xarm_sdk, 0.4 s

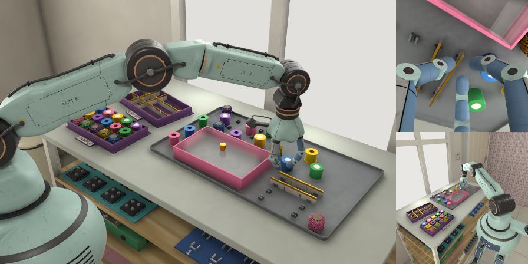R -428 -570 57, 0 -1 -100, 0 -100 1, 22, tips 0 -19 146, 16 10 147, -16 10 147. Base. Camera -904 295 737, 57 -63 -52, -75 -66 -2
arm.set_servo_cartesian([-428.2, -569.6, 57.0, 179.5, -0.3, -0.2])
arm.set_gripper_position(129)
arm.move_thumb(0.0, -18.7, 146.4)
arm.move_index(16.2, 9.6, 146.8)
arm.move_middle(-16.2, 9.7, 146.9)
base.move(0.0, 0.0, 0.0)

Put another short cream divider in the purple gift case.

arm.set_servo_cartesian([-431.2, -569.7, 55.7, 179.5, -0.5, -0.2])
arm.set_gripper_position(128)
arm.move_thumb(0.0, -18.8, 146.4)
arm.move_index(16.3, 9.7, 146.7)
arm.move_middle(-16.3, 9.8, 146.9)
base.move(-57.1, -1.6, 0.1)
